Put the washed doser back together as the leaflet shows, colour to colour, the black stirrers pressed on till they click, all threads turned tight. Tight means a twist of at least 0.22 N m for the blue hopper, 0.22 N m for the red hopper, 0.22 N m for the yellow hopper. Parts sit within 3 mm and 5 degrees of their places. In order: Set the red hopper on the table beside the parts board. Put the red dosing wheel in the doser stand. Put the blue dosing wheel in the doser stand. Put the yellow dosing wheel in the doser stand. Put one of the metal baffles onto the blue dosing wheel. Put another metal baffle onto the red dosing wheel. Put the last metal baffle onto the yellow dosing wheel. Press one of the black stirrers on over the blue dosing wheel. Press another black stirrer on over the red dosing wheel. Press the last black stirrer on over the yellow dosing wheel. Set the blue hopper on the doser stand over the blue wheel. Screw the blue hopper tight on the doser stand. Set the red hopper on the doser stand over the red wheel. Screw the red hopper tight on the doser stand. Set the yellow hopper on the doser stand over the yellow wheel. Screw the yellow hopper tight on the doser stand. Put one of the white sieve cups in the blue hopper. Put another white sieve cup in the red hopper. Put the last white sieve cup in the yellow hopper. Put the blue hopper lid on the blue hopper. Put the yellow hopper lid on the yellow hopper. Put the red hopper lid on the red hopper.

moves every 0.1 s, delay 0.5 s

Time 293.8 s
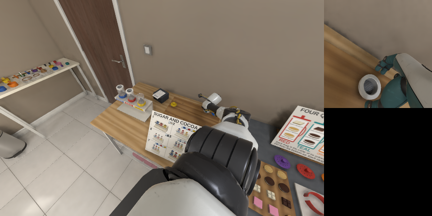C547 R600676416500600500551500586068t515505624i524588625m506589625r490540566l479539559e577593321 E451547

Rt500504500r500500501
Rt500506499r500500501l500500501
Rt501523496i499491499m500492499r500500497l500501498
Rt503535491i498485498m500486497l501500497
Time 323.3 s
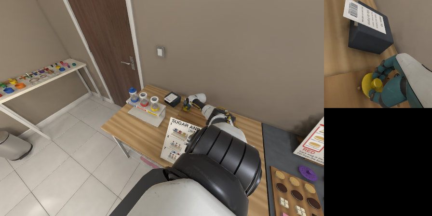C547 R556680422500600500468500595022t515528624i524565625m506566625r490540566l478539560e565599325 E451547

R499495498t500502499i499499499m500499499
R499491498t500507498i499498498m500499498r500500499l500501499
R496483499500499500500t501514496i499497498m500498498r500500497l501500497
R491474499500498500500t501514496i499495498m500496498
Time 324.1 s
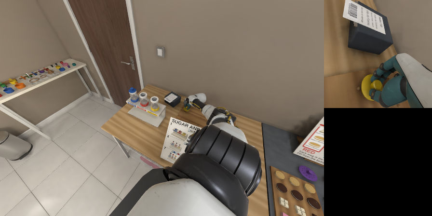C547 R556679422500600500469500595012t515530624i524557625m506558625r490540566l478539560e566599325 E451547

R456465500500492500500
R454467498500492500500r500501497l500500498
R453468496500492500500
R453470492499491500500r500501498l500501498
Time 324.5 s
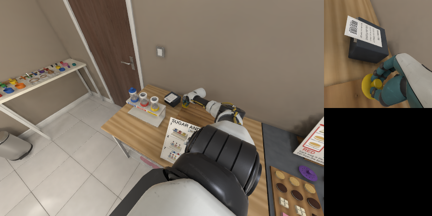C547 R551670422500600500465500594009t515533624i524557625m506558625r490540562l479540556e573591325 E451547

R453471489499491500500
R454471487500491500500
R456472487500492501500r499501499l500501499
R460473488500492501500
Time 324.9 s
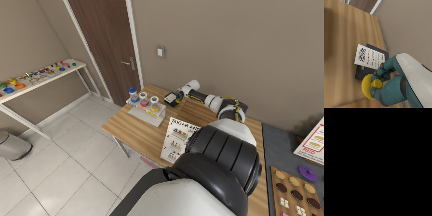C547 R533654423501600500454500589009t515533624i524557625m506558625r490540559l479540554e573587328 E451547

R467476491500493500500
R474481492500495500500r500502499
R482486494500496500500
R490491496
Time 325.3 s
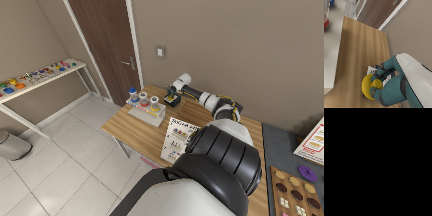C547 R515643419501600500444501583009t515533624i524557625m506558625r490541557l478541552e569588330 E451547

R495495498
hold
hold
hold
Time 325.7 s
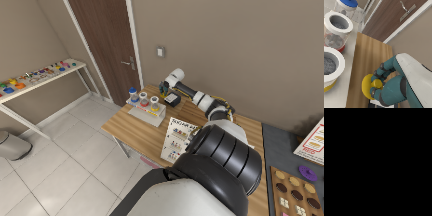C547 R502634416500600500437500577009t515533624i524557625m506558625r490542556l478542551e564592331 E451547

hold
hold
hold
R500499499
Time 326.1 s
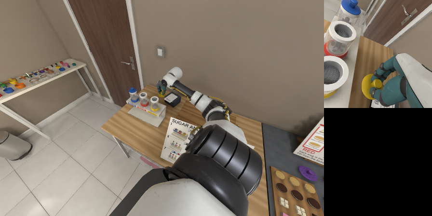C547 R499633415500600500435500576009t515533624i524557625m506558625r490543556l478542551e562593332 E451547

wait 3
B500500496
B498499485
B496498469
B494496453
B492495441
B491495433
B491495428
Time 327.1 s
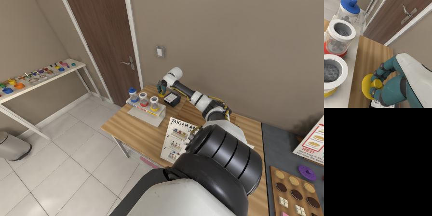C547 R499633415500600500435500576009t515533624i524557625m506558625r490543556l478542551e561593332 E451547

B491495429
B491496434
B493497445
B495497457
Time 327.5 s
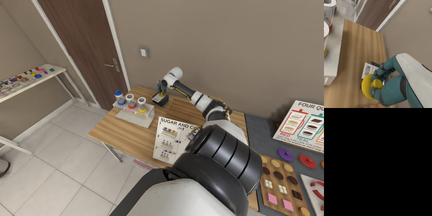C547 R500633415500600500435500576009t515533624i524557625m506558625r490543556l478542551e559593333 E451547

B497498472
R499499500 B498499488
hold
hold
